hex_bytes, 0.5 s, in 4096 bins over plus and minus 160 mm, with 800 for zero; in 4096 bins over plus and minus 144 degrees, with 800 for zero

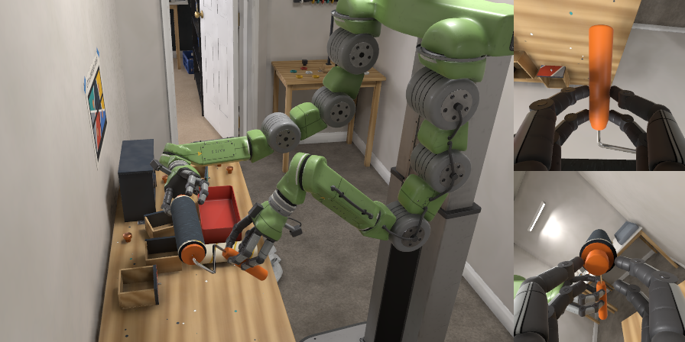R -153 618 973, 24 -1 -97, -64 75 -17, 39, tips 19 -28 147, 18 28 146, -18 28 147, -18 -27 146. L -34 699 884, -60 79 -14, 23 0 -97, 21, tips 19 18 145, 18 -18 146, -18 -18 146, -18 18 146. Base. Camera 938, 1 48 88, 100 -1 0

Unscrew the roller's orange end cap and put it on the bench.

86273A802803803B0BB07800800800800800800800800800800800800800800800800800800F35800800800800800800800800800800800800800800800
